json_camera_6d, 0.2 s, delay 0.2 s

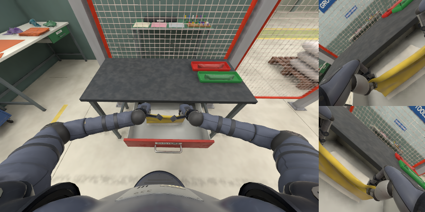R 144 60 712, -2 48 88, -9 -88 47, 0, tips 15 35 125, 21 50 126, 5 50 125, -13 48 122, -28 88 110. L -74 53 717, 2 47 88, -9 88 -47, 0, tips 15 -35 125, 21 -50 126, 2 -49 126, -13 -47 122, -27 -49 110. Base. Head 0 52. Camera 1431, 0 -62 -79
{"right": {"position": [0.144, 0.060, 0.712], "rotation": [-0.996, 0.067, -0.055, -0.085, -0.877, 0.473], "gripper": 0.000, "thumb": [0.015, 0.035, 0.125], "index": [0.021, 0.050, 0.126], "middle": [0.005, 0.050, 0.125], "ring": [-0.013, 0.048, 0.122], "little": [-0.028, 0.088, 0.110]}, "left": {"position": [-0.074, 0.053, 0.717], "rotation": [0.996, 0.073, -0.057, -0.091, 0.879, -0.468], "gripper": 0.000, "thumb": [0.015, -0.035, 0.125], "index": [0.021, -0.050, 0.126], "middle": [0.002, -0.049, 0.126], "ring": [-0.013, -0.047, 0.122], "little": [-0.027, -0.049, 0.110]}, "base": [0.000, 0.000, 0.000], "head": [0.001, 0.906]}

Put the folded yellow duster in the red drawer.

{"right": {"position": [0.144, 0.077, 0.705], "rotation": [-0.996, 0.068, -0.054, -0.086, -0.846, 0.526], "gripper": 0.000, "thumb": [0.020, 0.073, 0.106], "index": [0.019, 0.029, 0.116], "middle": [0.005, 0.041, 0.120], "ring": [-0.013, 0.047, 0.122], "little": [-0.028, 0.089, 0.110]}, "left": {"position": [-0.074, 0.072, 0.708], "rotation": [0.996, 0.074, -0.055, -0.092, 0.849, -0.521], "gripper": 0.000, "thumb": [0.019, -0.074, 0.106], "index": [0.019, -0.029, 0.115], "middle": [0.005, -0.039, 0.120], "ring": [-0.013, -0.047, 0.122], "little": [-0.027, -0.049, 0.110]}, "base": [0.000, 0.000, 0.000], "head": [0.000, 0.906]}
